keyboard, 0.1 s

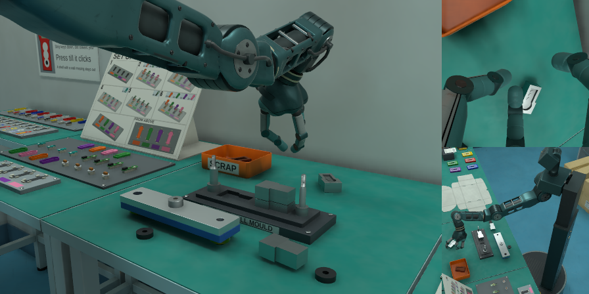R 150 226 891, 22 93 29, 98 -20 -7, 38, tips 0 -14 152, 47 27 153, -12 7 152. Base. Camera 313, 0 25 97, 100 0 0

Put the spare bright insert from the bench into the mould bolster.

> d1 f4 s7 k1 e7 j3
